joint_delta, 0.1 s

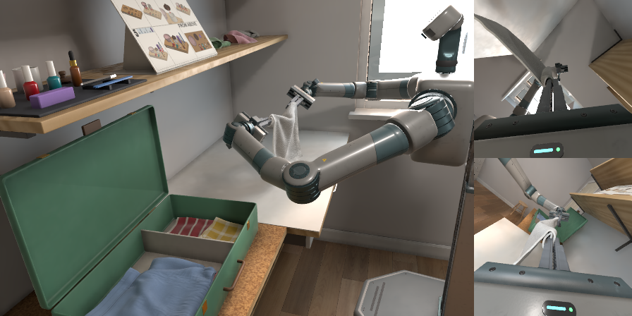R joints 70 48 -67 89 -27 53 -111, 657 -102 306, 2 99 -11, 82 5 57, 4. L joints 62 45 -53 84 145 -63 -106, 662 127 307, -2 -99 -10, 82 -8 57, 4. Torso joints 685. Base. Camera 38 1424 738, 48 -79 -38, -87 -49 -7

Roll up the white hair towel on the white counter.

R500501500500501501501499 L499502501500501499501498 B500500500
